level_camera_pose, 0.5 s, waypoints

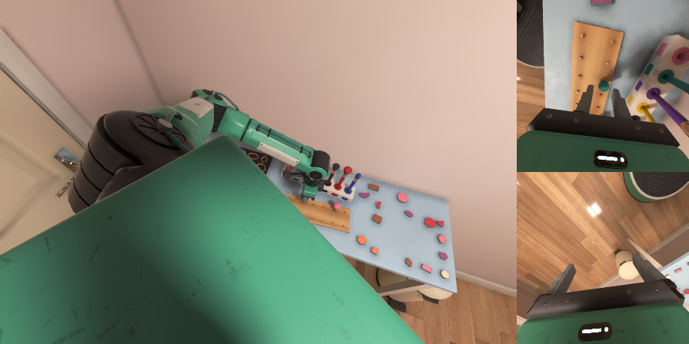R 623 609 -293, 0 100 0, -62 0 79, 110. L 184 787 400, 0 100 0, 26 0 97, 35. Base. Head 52 57. Camera 863, 0 84 54, 100 0 0
R656652177500600500438500579110 L546697350500600500526500597035 B500500500 E500500

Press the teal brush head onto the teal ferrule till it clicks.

L546700350500600500526500597035
